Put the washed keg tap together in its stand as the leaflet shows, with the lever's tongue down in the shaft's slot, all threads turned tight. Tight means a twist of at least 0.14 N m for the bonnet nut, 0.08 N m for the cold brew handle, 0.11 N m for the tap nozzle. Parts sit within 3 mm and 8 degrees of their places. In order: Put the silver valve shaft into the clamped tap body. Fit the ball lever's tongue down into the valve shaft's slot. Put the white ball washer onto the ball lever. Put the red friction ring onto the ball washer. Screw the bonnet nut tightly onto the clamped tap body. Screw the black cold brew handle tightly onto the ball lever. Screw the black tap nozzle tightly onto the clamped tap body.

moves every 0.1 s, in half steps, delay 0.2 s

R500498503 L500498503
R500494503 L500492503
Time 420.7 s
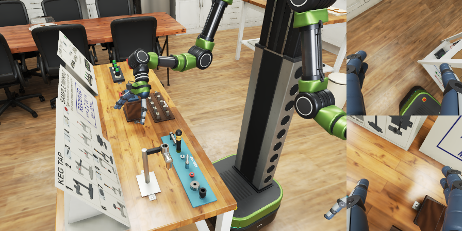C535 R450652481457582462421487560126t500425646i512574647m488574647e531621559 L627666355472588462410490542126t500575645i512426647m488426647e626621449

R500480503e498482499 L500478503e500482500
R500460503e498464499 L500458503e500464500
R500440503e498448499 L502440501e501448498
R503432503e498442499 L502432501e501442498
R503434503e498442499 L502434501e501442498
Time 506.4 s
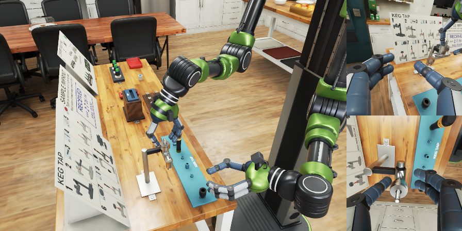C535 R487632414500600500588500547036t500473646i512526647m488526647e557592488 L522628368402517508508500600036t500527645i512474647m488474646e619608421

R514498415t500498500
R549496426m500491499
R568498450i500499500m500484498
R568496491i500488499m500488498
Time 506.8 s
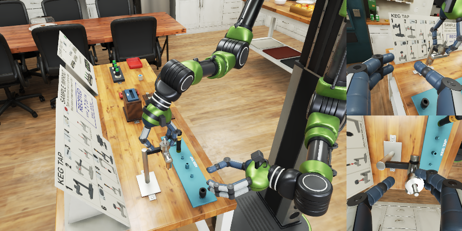C535 R487632405501600501588499547045t500473645i512536648m488534648e554585481 L523628368402517508508500600036t500527645i512474647m488474646e619608421

R556498539i500488498m500497499
R526498575i500496499m500501500
R490498590i500500499
R455498576i500502500
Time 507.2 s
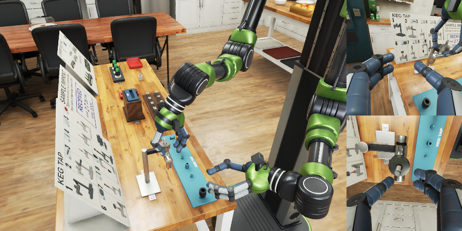C535 R495632405500600500588500547035t500472645i512524646m488524646e560591484 L523628367402517508508500600036t500527645i512474647m488474646e619608420

R432502559t500510499i500502501
R435500511t500515498
R446498464t500507499
R481498429t500501500
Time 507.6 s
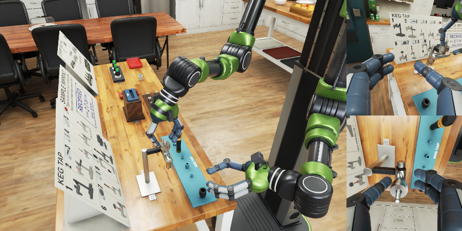C535 R487632414500600500588500547036t500472646i512526647m488525646e557592488 L522628368402517508508500600036t500527645i512474647m488474646e619608421

R513498416t500497500i500501500m500502500
R547498430m500493499
R560498460t500498500m500485498
R558496497i500489498m500489498
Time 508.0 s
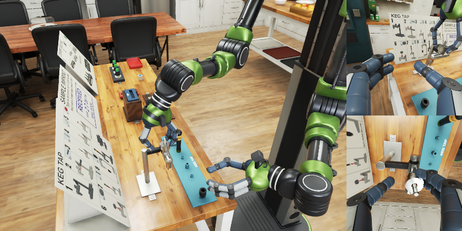C535 R487632405501600501588499547046t500473645i512537648m488534647e554585481 L523628368402517508508500600036t500527645i512474647m488474646e619608421

R542498532i500489498m500497500
R515500560i500496499m500501500
R489498571i500499500m500502501
R466498563i500501500
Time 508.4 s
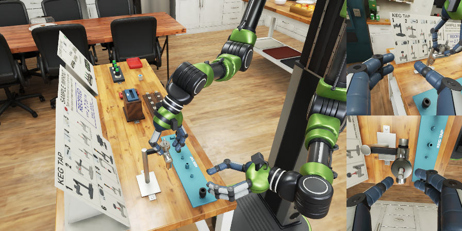C535 R493632405500600500588500547037t500472645i512526646m488526646e559590484 L523628367402517508508500600036t500527645i512474647m488474646e619608420

R454500548
R458500511t500507499
R468498476t500503500
R492498448t500501500
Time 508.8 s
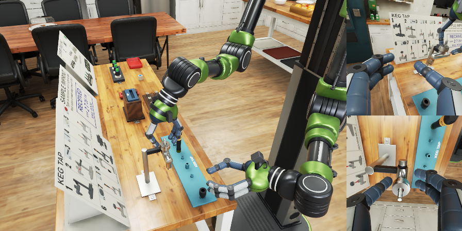C535 R488632413500600500588500547038t500471645i512526646m488527647e557591488 L523628368402517508508500600036t500527645i512474647m488474646e619608421

R517498434
R538498441m500495499
R550498458m500492498
R541498474i500494500m500496499
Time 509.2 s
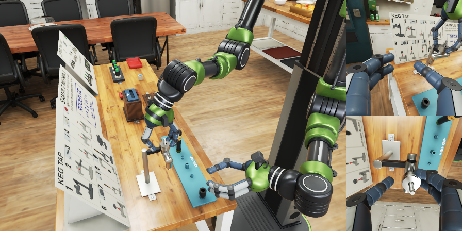C535 R488632405500600500588500547042t500472645i512532647m488530647e555587482 L523628368402517508508500600036t500527645i512474647m488474646e619608420

Ri500494500m500499500
R514498499i500498500
hold
Ri500501500
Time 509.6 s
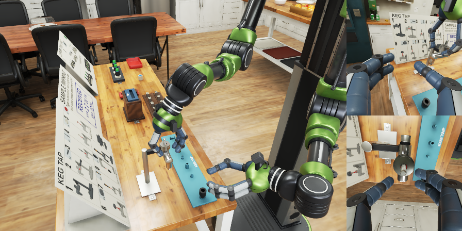C535 R493632401500600500588500547037t500472645i512527647m488527646e557587481 L523628367402517508508500600036t500527645i512474647m488474646e619608420

hold
R502498505
R507498520
R510498541
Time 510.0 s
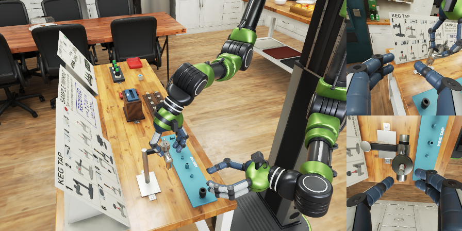C535 R493632401500600500588500547037t500472645i512527647m488527647e557587481 L523628368402517508508500600036t500527645i512474647m488474646e619608421

R499500561
R483500570
R462500562
R452502547
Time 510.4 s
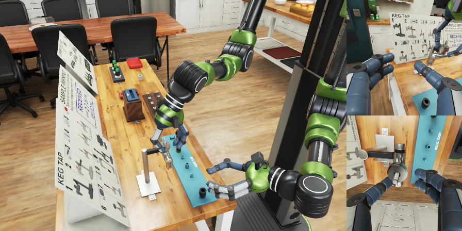C535 R493632407499600499588501547043t500467646i512527647m488527647e559591486 L523628368402517508508500600036t500527645i512474647m488474646e619608421

R457500513t500507499
R469498481t500503500
R498496465t500501500
R522498467500498500500t500504500i500496500m500496500
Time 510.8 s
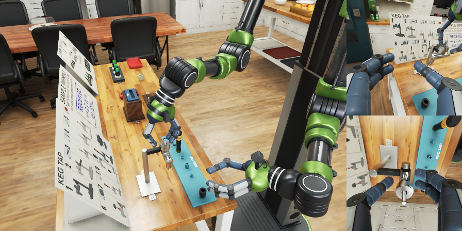C535 R486632412500600500588500547037t500473645i512527647m488527647e556590486 L523628368402517508508500600036t500527645i512474647m488474646e619608421

R528498477500496500500t500505500i500495500m500499500
R522498489500494500500t500505500i500495500m500498499
R512498499500494500500t500505500i500495500
R505498503t500501500i500499500m500498500
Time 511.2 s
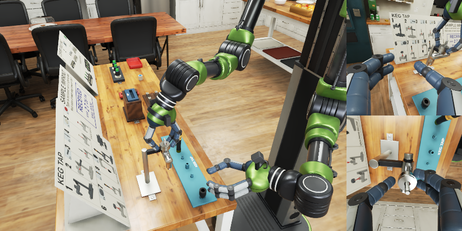C535 R489632407500600500588500548032t500477646i512524647m488528647e556589484 L523628368402517508508500600036t500527645i512474647m488474646e619608420

Rt500506498i500496499m500494499
Rt500509497i500494498m500491499
Rt500509497
Rt500510497i500492498m500494499
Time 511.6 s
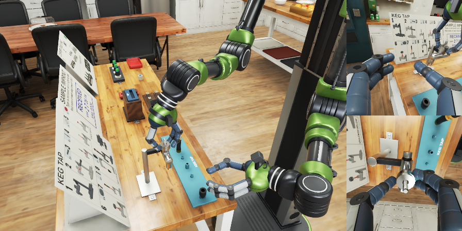C535 R489632407500600500587500550028t500478645i512522647m488524646e556589484 L523628368402517508508500600036t500527645i512474647m488474646e619608421

Rt500513496i500489497m500492498
R503498504500506500500t500517494i500486496m500490497
R503498504499512502500t500519492i500485495m500488496
R504498502500522500500t500521491i500484494m500487495
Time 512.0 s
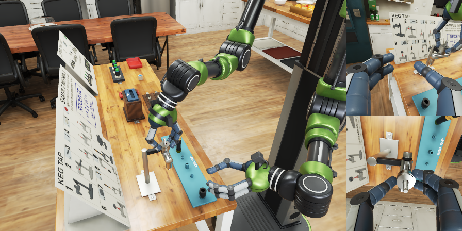C535 R489632407500600500587500550026t500479645i512522647m488522646e556589484 L523628368402517508508500600036t500527645i512474647m488474646e619608421

R504498502500530500500t500521491i500483494m500486495
R504498502500538500500
R503496504499542502500
R503496504499546502500
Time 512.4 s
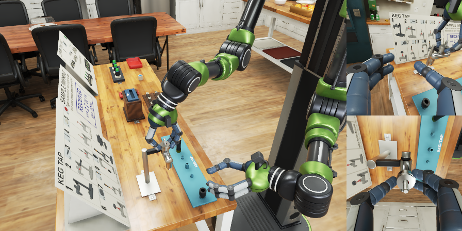C535 R489632407500600500592500540025t500480645i512521646m488522646e556589484 L523628368402517508508500600036t500527645i512474647m488474646e619608421

R503496504500546500500
R504498502500546500500
R504496502500546500500
R504496502500548500500
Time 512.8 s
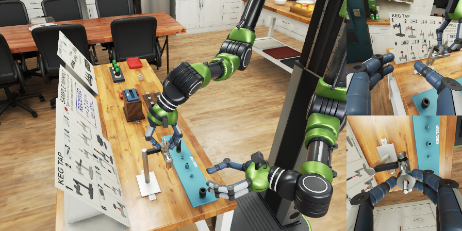C535 R489632408500600500599500515025t500480645i512521646m488522646e556587481 L523628368402517508508500600036t500527645i512474647m488474646e619608421

R504496502500548500500
R504496502499548502500
R504496502499546502500
R504496502499538502500
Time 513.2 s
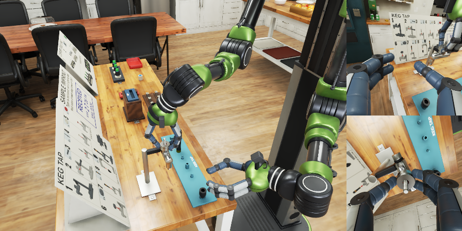C535 R489632408501600500600499491025t500480645i512521646m488522646e555584477 L523628368402517508508500600036t500527645i512474647m488474646e619608421

R504496502500530500500
R504496502500524500500
R504496502500520500500
R501498503500498500500
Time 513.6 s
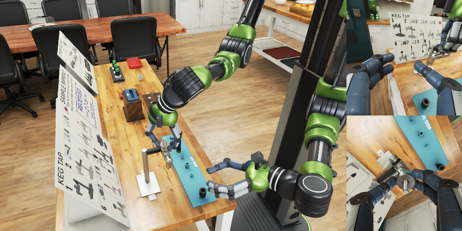C535 R489632408500600500597500474025t500480645i512521646m488522646e554582475 L523628368402517508508500600036t500527645i512474647m488474646e619608421

R502498501
hold
hold
hold
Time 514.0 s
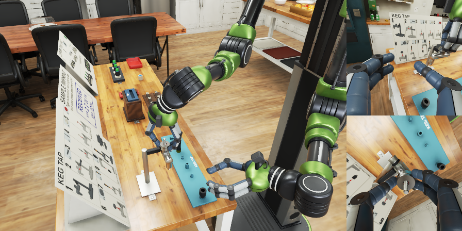C535 R489632408500600500597500474025t500480645i512521646m488523646e554582475 L523628368402517508508500600036t500527645i512474647m488474646e619608421

R502496501t500517493i500487495m500488496
R502494501t500507498i500495499m500495499
Rt500499500i500501500m500501500
R502492501t500498500i500502500m500502500
R503478504t500497500i500503500m500503500
R503460504t500497500i500503500m500503500
R502434508m500502500
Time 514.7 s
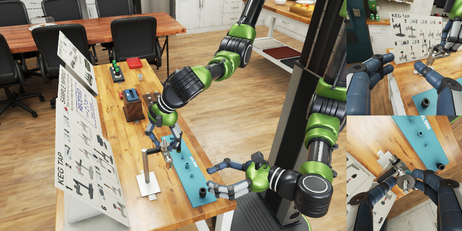C535 R489632408500600500597500475030t500477645i512523647m488525646e554582475 L523628368402517508508500600036t500527645i512474647m488474646e619608421

R506420514t500501500i500499500m500497500
R514434542t500501500m500497500
R527464572t500501500
R538496602t500499501
